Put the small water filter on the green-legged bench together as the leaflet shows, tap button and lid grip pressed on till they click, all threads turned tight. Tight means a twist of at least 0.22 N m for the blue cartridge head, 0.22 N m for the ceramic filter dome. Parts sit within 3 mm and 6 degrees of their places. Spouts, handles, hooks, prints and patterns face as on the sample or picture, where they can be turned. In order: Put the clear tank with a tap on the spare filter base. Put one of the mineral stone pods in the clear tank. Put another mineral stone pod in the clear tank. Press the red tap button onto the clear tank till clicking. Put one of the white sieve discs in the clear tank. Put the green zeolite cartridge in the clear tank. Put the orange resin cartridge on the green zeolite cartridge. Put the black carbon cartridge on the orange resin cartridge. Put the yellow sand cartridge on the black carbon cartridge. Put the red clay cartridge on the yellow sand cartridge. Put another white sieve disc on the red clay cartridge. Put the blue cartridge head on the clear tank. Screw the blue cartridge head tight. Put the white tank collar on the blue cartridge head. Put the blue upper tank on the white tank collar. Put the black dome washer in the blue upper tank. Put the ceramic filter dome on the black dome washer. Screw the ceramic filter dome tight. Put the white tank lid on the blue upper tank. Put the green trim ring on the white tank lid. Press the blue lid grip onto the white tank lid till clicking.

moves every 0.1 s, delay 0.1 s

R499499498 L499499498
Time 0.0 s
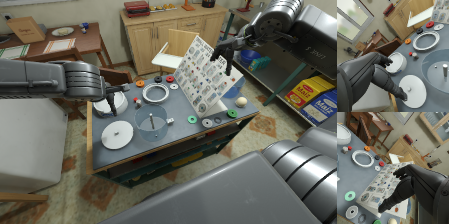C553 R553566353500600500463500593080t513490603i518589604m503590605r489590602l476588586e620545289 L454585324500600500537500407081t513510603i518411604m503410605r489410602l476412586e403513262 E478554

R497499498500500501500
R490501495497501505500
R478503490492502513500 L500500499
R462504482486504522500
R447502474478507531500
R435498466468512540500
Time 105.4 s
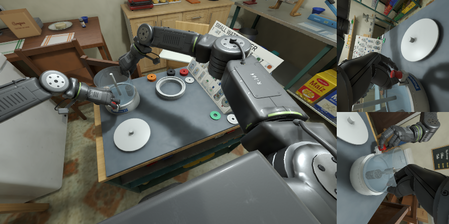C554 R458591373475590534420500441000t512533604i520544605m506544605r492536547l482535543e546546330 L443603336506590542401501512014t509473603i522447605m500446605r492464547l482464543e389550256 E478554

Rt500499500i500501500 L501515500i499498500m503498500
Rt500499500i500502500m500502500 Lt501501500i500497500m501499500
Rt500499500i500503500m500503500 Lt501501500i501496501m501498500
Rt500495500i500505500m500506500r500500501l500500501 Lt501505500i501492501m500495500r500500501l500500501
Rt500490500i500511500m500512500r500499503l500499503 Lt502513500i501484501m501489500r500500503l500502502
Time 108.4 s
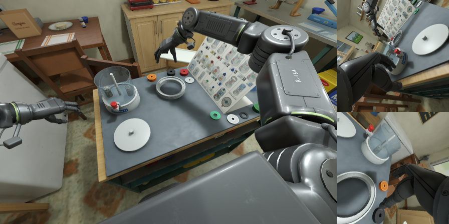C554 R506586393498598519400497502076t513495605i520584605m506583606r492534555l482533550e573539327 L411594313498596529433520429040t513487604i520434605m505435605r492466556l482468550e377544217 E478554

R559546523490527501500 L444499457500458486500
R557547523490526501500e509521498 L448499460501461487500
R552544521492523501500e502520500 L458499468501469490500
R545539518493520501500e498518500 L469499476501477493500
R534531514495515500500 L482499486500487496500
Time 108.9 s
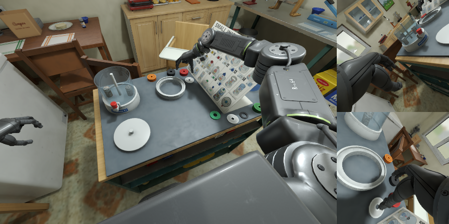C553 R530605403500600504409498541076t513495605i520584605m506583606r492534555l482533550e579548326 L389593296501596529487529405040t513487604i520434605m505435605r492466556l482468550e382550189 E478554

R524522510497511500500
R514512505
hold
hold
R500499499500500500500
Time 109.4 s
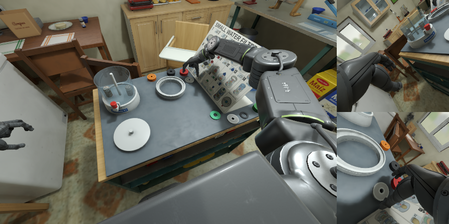C553 R538613406500600500414500552076t513495605i520584605m506583606r492534555l482533550e578553326 L386593294501596529495529405040t513487604i520434605m505435605r492466556l482468550e383551184 E478554

L500500499
hold
R500501499t500501500i500497500m500498500
R500510498t500504500i500494500m500496500
R500522498
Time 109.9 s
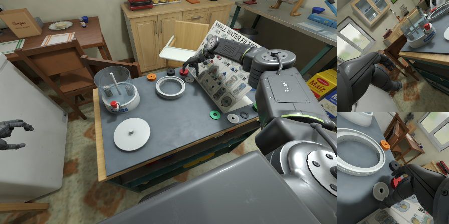C553 R538613406500600500414500552074t513495605i520582605m506582606r492534555l482533550e578553326 L385593294501596529495529404040t513487604i520434605m505435605r492466556l482468550e383551184 E478554

R500529498t500503500i500495500m500496500
R500530498t500503500i500495500m500495500
R501521498t500503500i500494500
Rt500503500i500495500m500495500
Rt500503500i500495500m500495500
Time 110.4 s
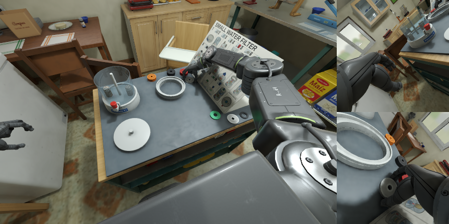C554 R538624405500600500414500552060t513501605i520573605m506576605r492534555l482533550e575559326 L385593294501596529495529404040t513487604i520434605m505435605r492466556l482468550e383551184 E478554

Ri500495500m500495500
Rt500503500i500495500m500495500
Ri500495500m500495500
Rt500503500i500495500
Rt500498500i499500500m500495500
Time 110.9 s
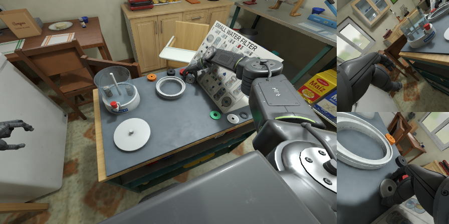C553 R538624406500600500414500552053t513504605i520567605m506573605r492534555l482533550e575560326 L385593294501596529495529405040t513487604i520434605m505435605r492466556l482468550e383551185 E478554

Ri500501500m500495500
Rm500495500
Rt500498500m499495500
Rm499495500
Rm500494500
Rt500498500
Rm500494500
Rm500494500
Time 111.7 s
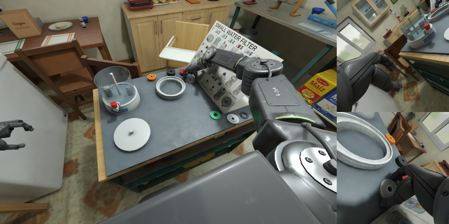C553 R538624406500600500414500552055t512499605i520567605m506566606r492534555l482533550e575560327 L385593294501596529495529405040t513487604i520434605m505435605r492466556l482468550e383551185 E478554

Rt500498500
Rm500494499
Rm500493499
Rt500499500
Rt500499500m500495500
Rt500505500i500508500m500504501 L501499499
Rt500501500i500513500m499525499 L502495498501499500500
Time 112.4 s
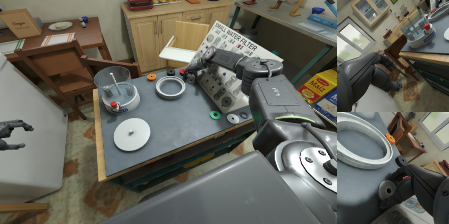C553 R538624406500600500414500552054t512497605i520567605m506560606r492534555l482533550e575560326 L385593294501596529495529405040t513487604i520434605m505435605r492466556l482468550e383551184 E478554

R501501499t500497500i500515500m499532498 L502491496502499500500
Rm499533496 L502492496
R499500499m499522495
Rm500506498
R500497499t501507502i499496501m501490503
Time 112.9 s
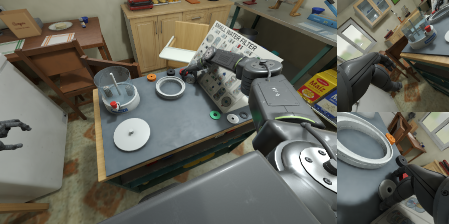C553 R538625406500600500414500552080t512495605i520584605m505595602r492534555l482533550e575560327 L386591293501595531496531405040t513487604i520434605m505435605r492466556l482468550e384552183 E478554

R501488499t501515502i499492501m501482504r500500497l500500498
R501476499t501519502i499490501m500482503
R501468499m500489501l501500498
R501467498t500488498i501507499m500503500r500500502l500500501e507479500
R501476499r500500502e503485500
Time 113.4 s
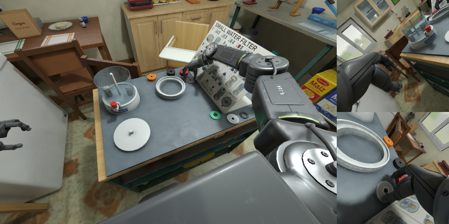C553 R538618405500600500414500552051t513512607i519574607m505577606r492534552l482533548e577556326 L386591293501595531496531405040t513487604i520434605m505435605r492466556l482468550e384552183 E478554

R500487499 L500499499
Rr500500501l500500501
Rr500500501
hold
R501499498t500501500i500499500m500499500
R503505497t500504500i500496500m500495500
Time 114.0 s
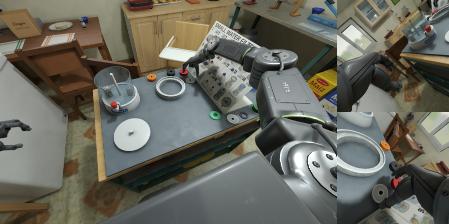C553 R538613406500600500414500552075t513495605i520583606m505584605r492534555l482533550e579553326 L386591293501595531496531405040t513487604i520434605m505435605r492466556l482468550e384552183 E478554

R505513497
R505521497t500503500i500496500m500495500
R503525498t500503500i500496500m500495500
R501524498t500503500i500496500m500495500
R501521499t499503500i500496500m500495500
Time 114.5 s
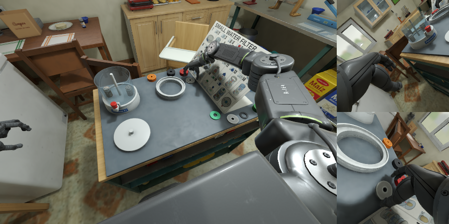C553 R540619405500600500414500552065t513500605i520578606m505577605r492534555l482533550e578556326 L386591293501595531496531405040t513487604i520434605m505435605r492466556l482468550e384552183 E478554

R500513499t499503500i500496500m500495500
Rt500503500i500496500m500495500
Ri500496500m500495500
R501500498t500503500i500496500m500495500
Ri500496500m500495500
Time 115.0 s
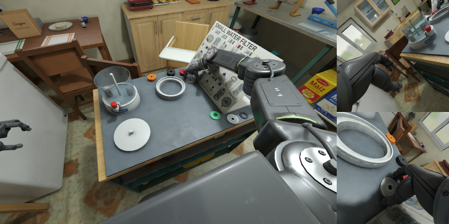C553 R540625405500600500414500552053t513504605i520571606m505570605r492534555l482533550e577560326 L386591293501595531496531405040t513487604i520434605m505435605r492466556l482468550e384552183 E478554

Rt500503500i500495500m500495500
Rt500498500i500495500m500495500
Rt500503500i500498500m500498500
R501500499t501512499i499496499m500495498r500500498l501500498
Rt501520498i499494499m500493498
Rt501519498i499493499m500492498r500500497
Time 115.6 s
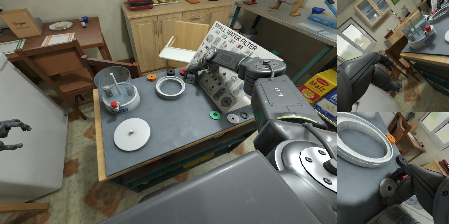C553 R540625405500600500414500552048t513506605i520567605m505566605r492534554l482533549e577560326 L386591293501595531496531405040t513487604i520434605m505435605r492466556l482468550e384552183 E478554

Rt501519498i499490499m500490498l500500498
Ri499489499m500489498r500500498
R500499499r500500498l500500498
R497490498r500500498l500500498
R492478495
R480465490i499490499r500500498l500501498
R466456484e509467500
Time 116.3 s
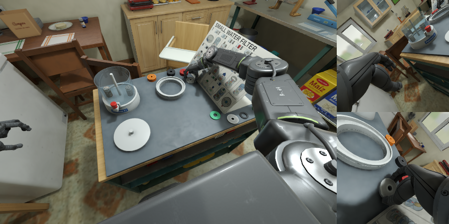C554 R539622404500600500414500552047t513507605i520567605m506566605r492534550l482533545e578558326 L386591293501595531496531405040t513487604i520434605m505435605r492466556l482468550e384552183 E478554

R455450480
R449447477500500500500r500501499l500501499
R448447476
R447447475
R446448475e482466502
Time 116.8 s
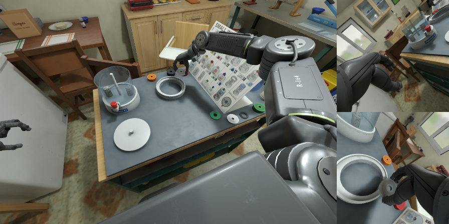C553 R520601397500600500414500552047t513507605i520567606m506566605r492534548l482535543e581543325 L386591293501595531496531405040t513487604i520434605m505435605r492466556l482468550e384552183 E478554

R445449475r499501499e477466502
R442453474e471469503
R440457473e466472503
R437463472e461474502
R435468471e457476500
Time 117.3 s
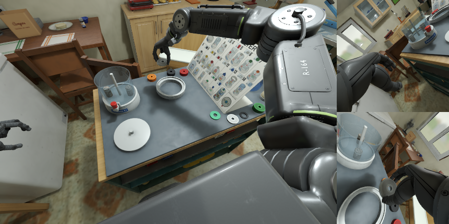C553 R495580386500600500414500552047t513507605i520567606m506566605r491535547l482535543e571528326 L386591293501595531496531405040t513487604i520434605m505435605r492466556l482468550e384552183 E478554

R433474470e452479499
R432480469
R430486468
R430492468e442494494
R435503471e444499492
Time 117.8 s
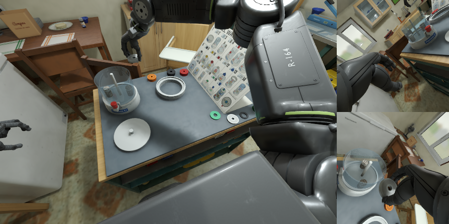C553 R465569373501600500414501552047t513507605i520567606m506566605r491535547l482535543e550519326 L386591293501595531496531405040t513487604i520434605m505435605r492466556l482468550e384552183 E478554

R444514475
R462522482
R480525490
R494520496
hold
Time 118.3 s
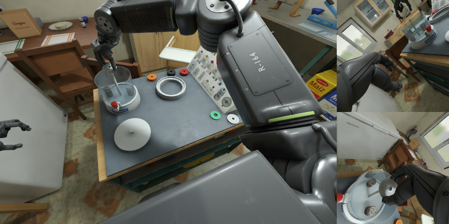C553 R443575364501600500414501552047t513507605i520567606m506566605r491535547l482535543e532521323 L386591293501595531496531405040t513487604i520434605m505435605r492466556l482468550e385552183 E478554

hold
hold
hold
R502500499
R502503499
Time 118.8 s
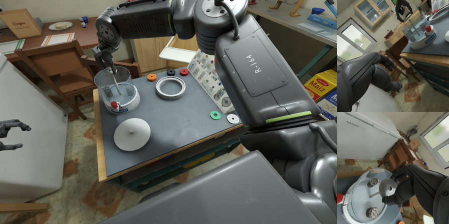C553 R442577364500600500414500552047t513507605i520567606m506566605r491535547l482535543e531522324 L386591293501595531496531405040t513487604i520434605m505435605r492466556l482468550e385552183 E478554

R502505500
R502506500
R502506500
R502506499
R502506499
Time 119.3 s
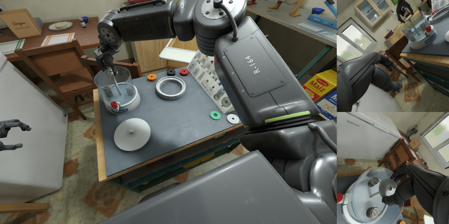C553 R442580364500600500414500552047t513507605i520567606m506566605r491535547l482535543e531523324 L386591293501595531496531405040t513487604i520434605m505435605r492466556l482468550e385552183 E478554

R502505499
hold
hold
Rt500519498i500491499m499490498r500501499
R501499499
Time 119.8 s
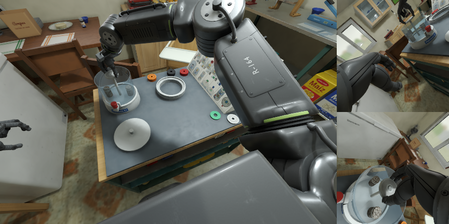C553 R442582364500600500414500552047t513507605i520567606m505566605r491535547l482535543e531524324 L386591293501595531496531405040t513487604i520434605m505435605r492466556l482468550e385552183 E478554

hold
R501505499
R502515499
R502524499
R502529500
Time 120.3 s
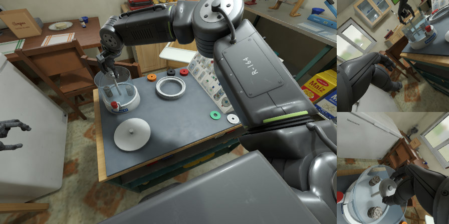C553 R442584364500600500414500552047t512507605i520567606m505566606r491536547l482535543e531525325 L386591293501595531496531405040t513487604i520434605m505435605r492466556l482468550e385552183 E478554

R501529500
R501528499
R501521499
R501512498
R502504499
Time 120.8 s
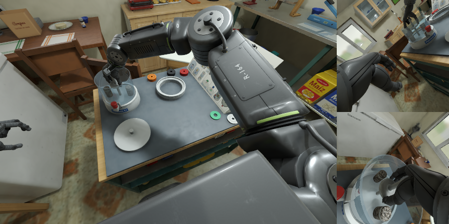C553 R442596364500600500414500552047t512507605i520567606m505566606r491536547l482535543e530531326 L386591293501595531496531405040t513487604i520434605m505435605r492466556l482468550e385552183 E478554

hold
hold
hold
hold
Rt502515499i499493499m500492498
R501500499t500505500i500498500m500497500
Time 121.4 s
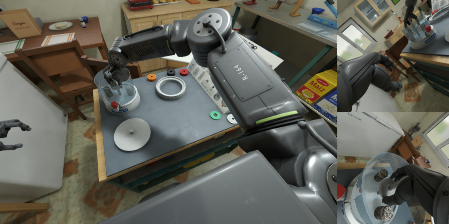C553 R442597364500600500414500552047t512507605i520567606m505566606r491536547l482535543e530532326 L386591293501595531496531405040t513487604i520434605m505435605r492466556l482468550e385552183 E478554

Rt500499500i500501500m500501500
Ri500501500
Rt500499500i500502500m500502500
Rt500498500i500502500m500502500
Rt500495500i500507500m500507500r500499501l500500501
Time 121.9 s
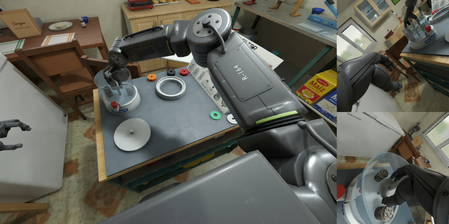C553 R442598364500600500414500552051t512505605i520569606m505568606r491536547l482535543e530532326 L386591293501595531496531405040t513487604i520434605m505435605r492466556l482468550e385552183 E478554

Rt500490500i500512500m500513500l500500502
Rt500493500r500498505l500498504
Rt501497499m500507499r500499504l500499502
Rl501499504
Rt501501500r500500502l501499503
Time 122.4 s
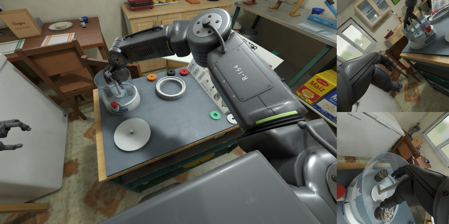C553 R442598364500600500414500552072t512497604i520581606m505581605r491534551l481534546e529532326 L386591293501595531496531405040t513487604i520434605m505435605r492466556l482468550e385552183 E478554

R501496499
R501485499r500500502
R502470499l500500501
R502451499r500500502
R505438499
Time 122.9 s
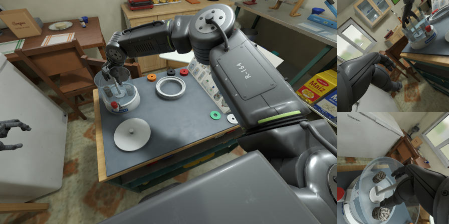C553 R442591364500600500414500552071t513497605i520581606m505581605r492534554l482533549e530530326 L386591293501595531496531405040t513487604i520434605m505435605r492466556l482468550e385552183 E478554

R519438495
R538449490r500500501e539468497
R559470485e559471498
R573488482e571478496
R581501480499499499500e578488494
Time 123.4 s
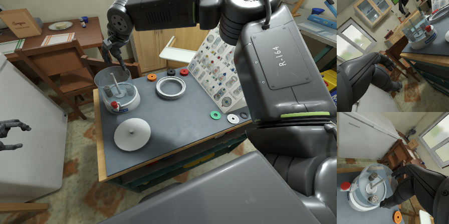C553 R456570361500600501414499552071t513497605i520581606m505581605r492534555l482533550e544518325 L386591293501595531496531405040t513487604i520434605m505435605r492466556l482468550e385552183 E478554

R582506479e579496489
R582508478e579503484
R582508478e579511479
R583508478e579518473
R583508477e577532469
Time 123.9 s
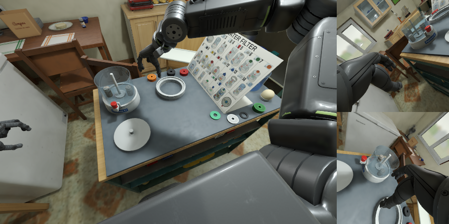C553 R491572352500600501414500551071t513497605i520581606m505581605r492534555l482533550e578516319 L386591293501595531496531405040t513487604i520434605m505435605r492466556l482468550e384552183 E478554

R582509478e577543462
R582508478
R582508479
R582508478
R582509478
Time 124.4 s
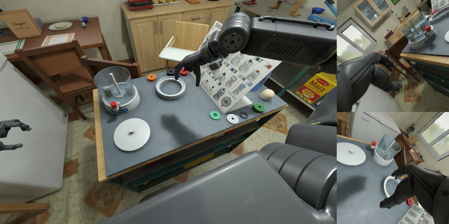C553 R526575343500600501414499551071t513497605i520581606m505581605r492534555l482533550e611534301 L386591293501595531496531405040t513487604i520434605m505435605r492466556l482468550e384552183 E478554

R580509478
R573508480e522552440
R565507482e514535446
R550505486499500499500e509517458
R536504490e505506471
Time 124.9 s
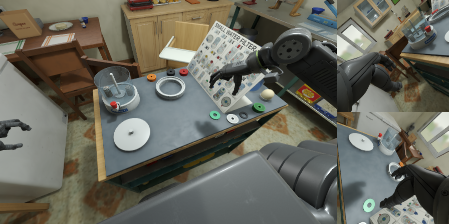C553 R558579335499600501414499551071t513497605i520581606m505581605r492534555l482533550e625559274 L386591293501595531496531405040t513487604i520434605m505435605r492466556l482468550e384552183 E478554

R520502494
hold
hold
hold
hold
B499497500
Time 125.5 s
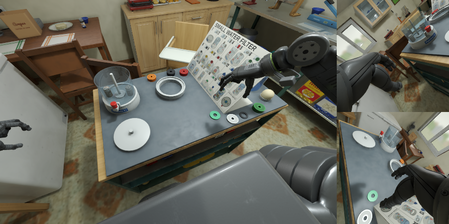C553 R565579333500600500414500551071t513497605i520581606m505581605r492534555l482533550e626561267 L386591293501595531496531405040t513487604i520434605m505435605r492466556l482468550e384552183 E478554

B496488500
R502500499 B493476500
B489464500
B486455499
B483447499
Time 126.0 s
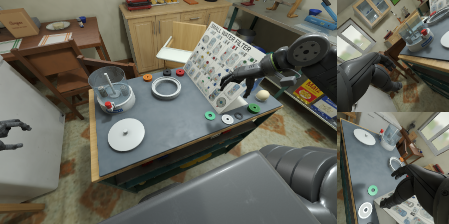C553 R566579333501600500414501551071t513497605i520581606m505581605r492534555l482533550e628561266 L386591293501595531496531405040t513487604i520434605m505435605r492466556l482468550e386552184 E478554

B482442500
B482441500
B482443500
B483446500
B486453500
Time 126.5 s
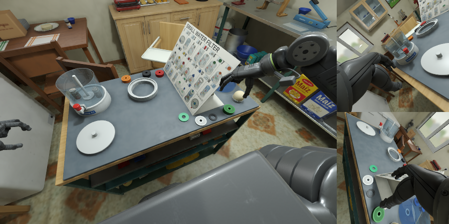C553 R565580333500600500414500551071t513497605i520581606m505581605r492534555l482533550e626561267 L385591293501595531496531405040t513487604i520434605m505435605r492466556l482468550e383552183 E478554

B488462499
B491473499
B495485500
hold
hold
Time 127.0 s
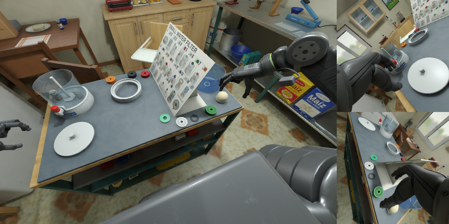C553 R564580333500600500414500551071t513497605i520581606m505581605r492534555l482533550e625561267 L385590293500595531496531405040t513487604i520434605m505435605r492466556l482468550e382552183 E478554

hold
hold
hold
hold
hold
